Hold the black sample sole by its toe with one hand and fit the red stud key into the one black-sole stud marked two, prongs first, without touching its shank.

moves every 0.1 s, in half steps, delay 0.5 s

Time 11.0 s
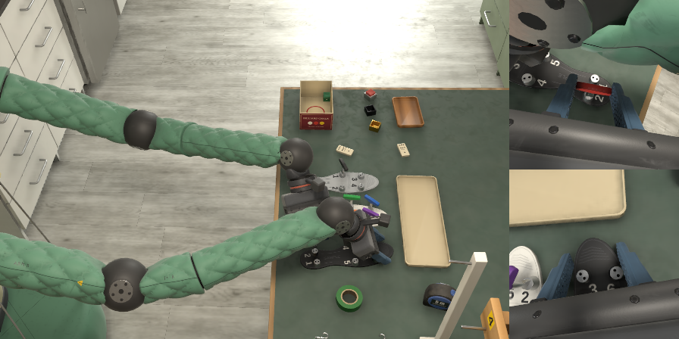C549 R567804443562579505509500400058e411769405 L523791442520567428404500473044e401781538

L497498501
L497500501
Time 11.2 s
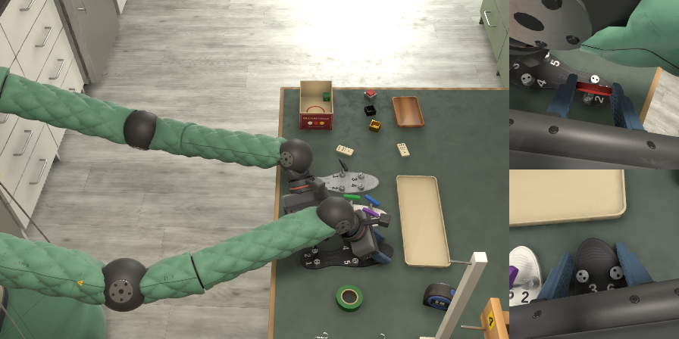C549 R567804443562579505509500400058e411769405 L523791442520567429404500472044e401781537

L497502501
L497502503
L497502503
L498502504
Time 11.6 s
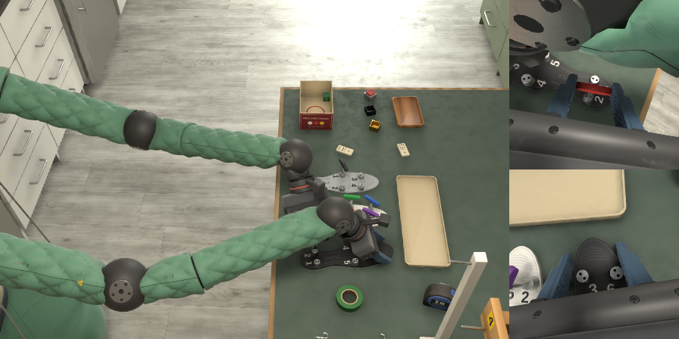C549 R567804443562579505509500400058e411769405 L523791442520567429404500472044e401781537

L497502501
L497502501
